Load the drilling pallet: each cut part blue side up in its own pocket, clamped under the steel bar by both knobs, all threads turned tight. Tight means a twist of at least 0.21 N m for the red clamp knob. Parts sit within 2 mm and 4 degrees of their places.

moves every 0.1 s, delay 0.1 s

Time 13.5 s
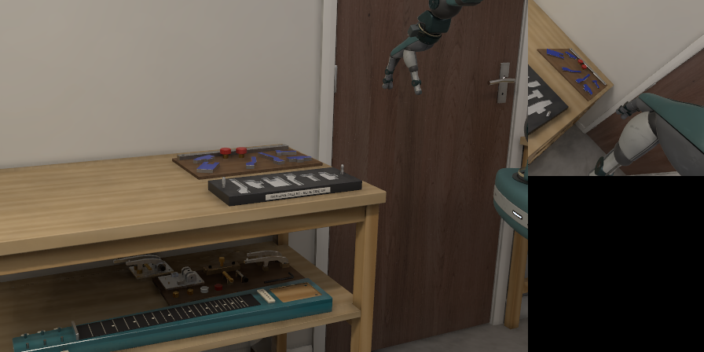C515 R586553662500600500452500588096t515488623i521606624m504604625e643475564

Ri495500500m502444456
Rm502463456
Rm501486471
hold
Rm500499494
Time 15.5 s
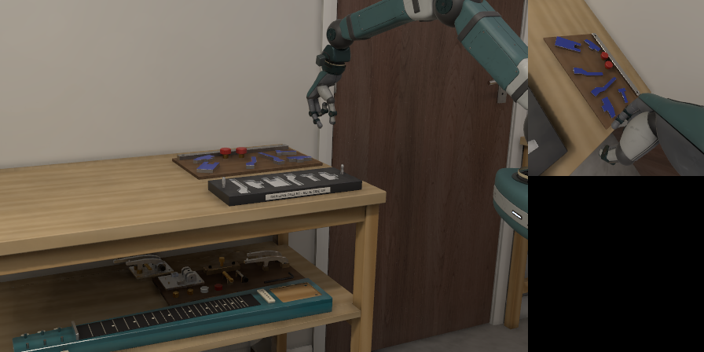C515 R538582690524593471442538572026t515517624i516574626m506544574e600508619

hold
hold
hold
E489503
R500500500500500500500 E464511
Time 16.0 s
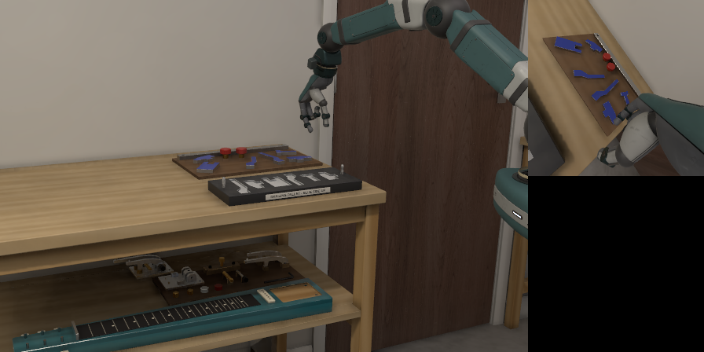C515 R536583691524593471442538572031t515515624i515579625m506544574e599508620

R500500500 E432521
E407528
E401530
E418525
hold
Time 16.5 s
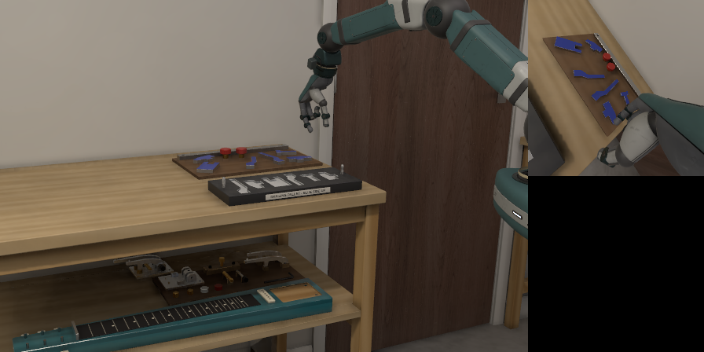C515 R536583691524593471442538572031t515515624i515579625m506544574e599508620

hold
hold
hold
hold
hold
hold
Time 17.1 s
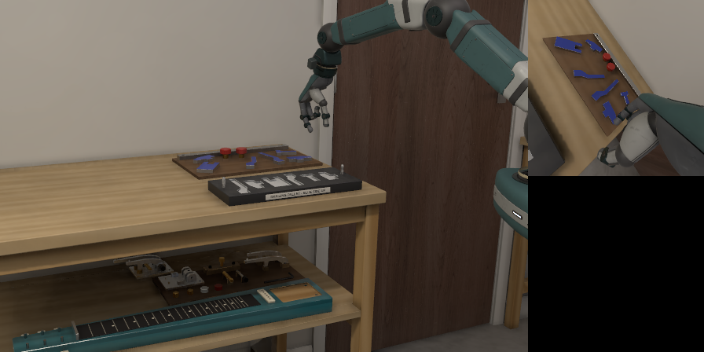C515 R536583691524593471442538572031t515515624i515579625m506544574e599508620

R499505510507500501500
R498511520514500502500
R497514525518500502500
R497515525519500502500
R496515525519500502500
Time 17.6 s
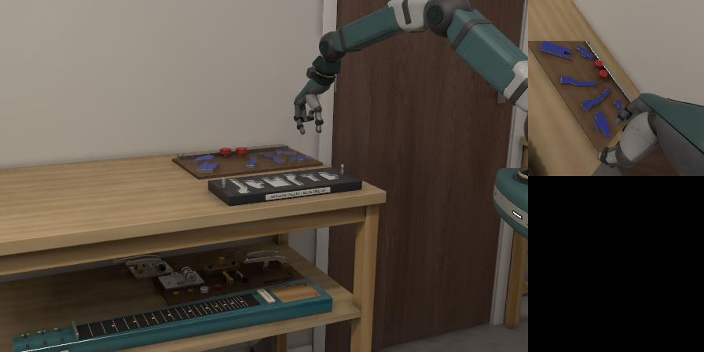C515 R530588699510599488438516577031t515515624i515579625m506544574e599508619

R497514523517500502500
R498509514511500501500
hold
R500499501
hold
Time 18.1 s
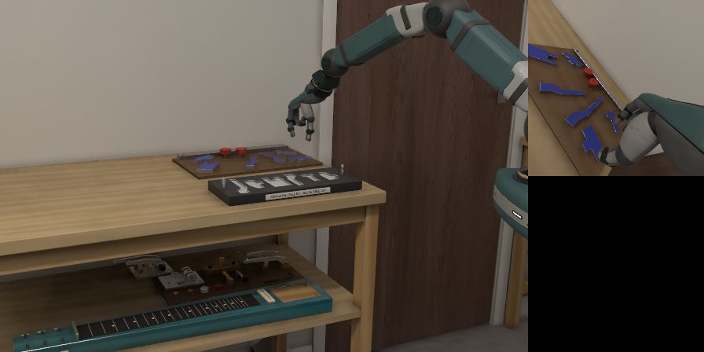C515 R526592704500600500437500578031t515515624i515579625m506544574e599508620

hold
R501503499500507505500
R501506499500513509500
R502508499500516512500
R502508499501516512500
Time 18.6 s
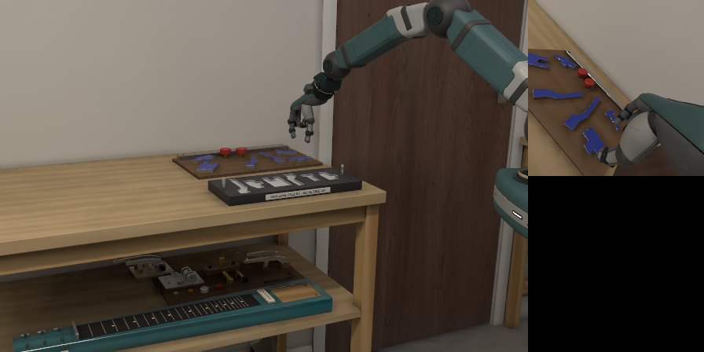C515 R526594704491599495449500586031t515515624i515579625m506544574e599508620

R502508499502515512500
R502508499503515512500
R501509499503515513500
R501509498504515513500
R502510497505514513500
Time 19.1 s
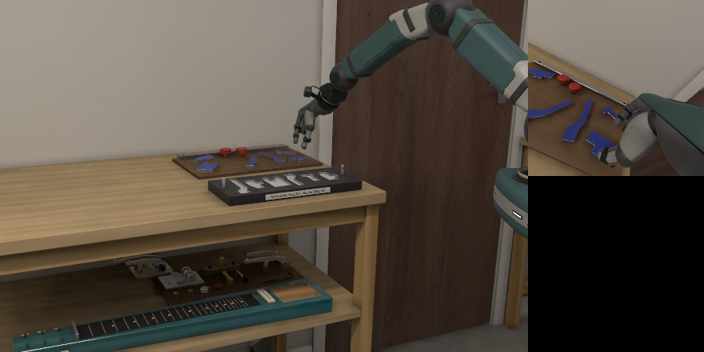C515 R526598704468594493475499597031t515515624i515579625m506544574e601507620

R502509498505512512500
R501506499503508508500
hold
hold
hold
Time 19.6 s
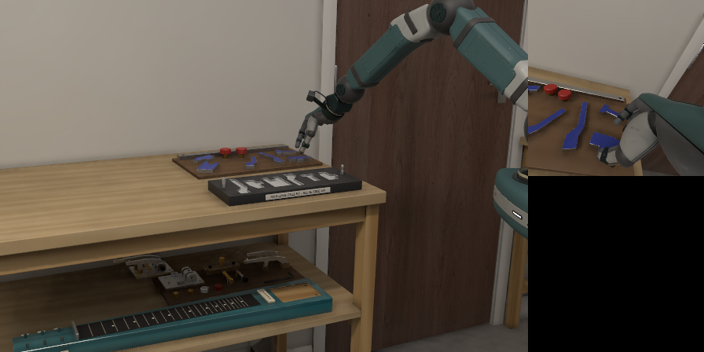C515 R526601704456590495487499599031t515515624i515579625m506544574e601507620

R501507499
R501514499
R501515499
R500511500
R500506499
hold
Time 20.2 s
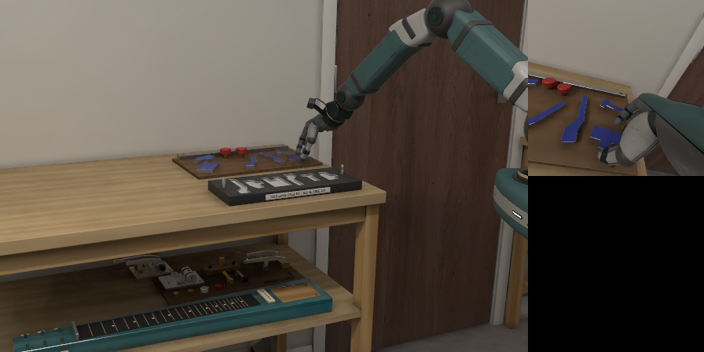C515 R526606703456590495487499599031t515515624i515579625m506544574e600509621

hold
hold
R500501501
R500502501
R500503501
R500503500
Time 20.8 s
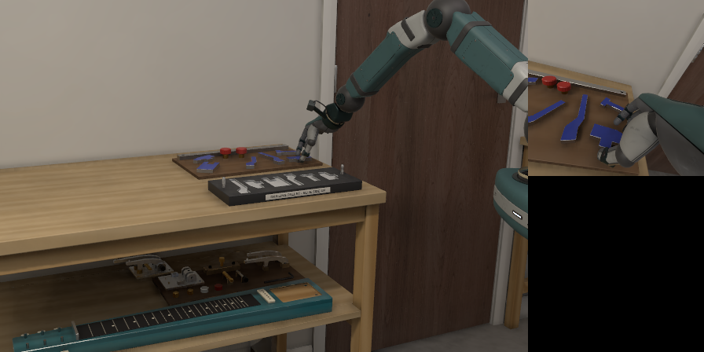C515 R526607704456590495487498599031t515515624i515579625m506544574e600510622

R500503500
R500504500
R500505500
R500500500
Rt499500500
hold
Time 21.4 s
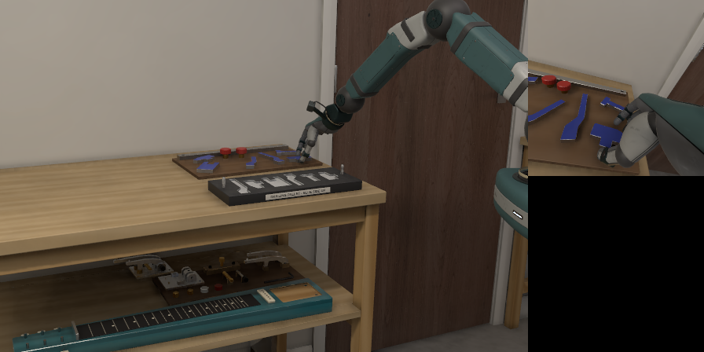C515 R526607703456590495487499599031t516515624i515579625m506544574e600510622

hold
hold
hold
R500500499501500500500
R500500498t500506500i500494500
Rt500512500i500488500
